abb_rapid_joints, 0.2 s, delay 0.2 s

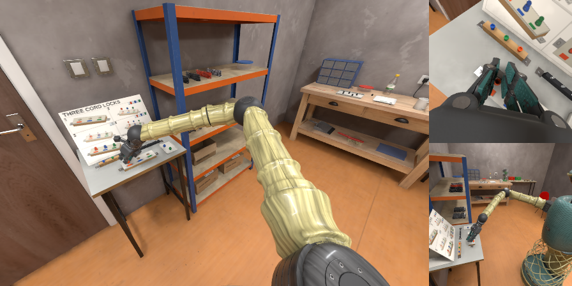R joints 100 37 69 93 -105 -40 36, 932 -83 52, 55 32 -77, 50 -87 -1, 15. Torso joints 539. Camera 120 -54 606, 65 -50 -57, -61 -79 0
MoveAbsJ [100.2,37.2,69.0,93.1,-104.9,-40.1,36.3], vmax, fine, tool0;
g_MoveTo 15.3;
Set_torso [539.4];

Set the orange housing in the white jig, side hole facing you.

MoveAbsJ [100.2,37.2,68.8,93.2,-105.6,-40.1,37.0], vmax, fine, tool0;
g_MoveTo 26.4;
